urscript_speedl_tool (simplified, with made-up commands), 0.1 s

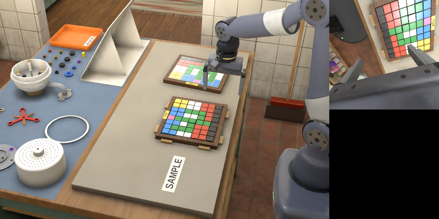R 200 843 1227, -1 100 0, -97 -1 26, 110. Base. Camera 1035, 0 61 80, 100 0 0

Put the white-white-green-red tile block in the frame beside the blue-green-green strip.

speedl(in_tool([0.043, -0.070, -0.045, 0.00, 0.00, 0.00]), a=5)
rq_move(0)
set_base([0.000, 0.000, 0.00])
